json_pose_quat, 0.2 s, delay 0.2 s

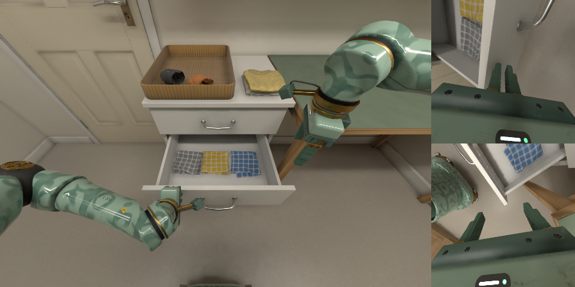R 506 -219 815, 0 1 -100, 94 -35 -1, 80. L 451 130 593, 55 0 -83, -83 0 -55, 10. Base. Head 0 50. Camera 272 0 1109, 64 0 -77, 0 -100 0
{"right": {"position": [0.506, -0.219, 0.815], "rotation": [0.003, -0.821, -0.570, 0.000], "gripper": 0.080}, "left": {"position": [0.451, 0.130, 0.593], "rotation": [0.206, -0.676, 0.677, -0.203], "gripper": 0.010}, "base": [0.000, 0.000, 0.000], "head": [0.000, 0.874]}

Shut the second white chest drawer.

{"right": {"position": [0.507, -0.220, 0.814], "rotation": [0.004, -0.821, -0.570, 0.000]}, "left": {"position": [0.496, 0.130, 0.592], "rotation": [0.242, -0.664, 0.665, -0.240], "gripper": 0.012}}
